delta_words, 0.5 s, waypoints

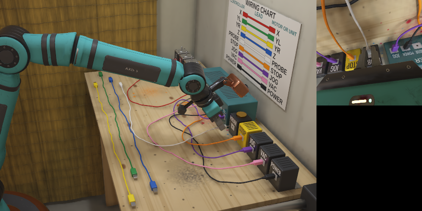R 219 692 1131, 50 86 14, -26 0 96, 12. Camera 1587, 0 48 88, 100 0 0

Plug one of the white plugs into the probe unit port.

R right 7 down 5 away 1 tipaway 0 close 12
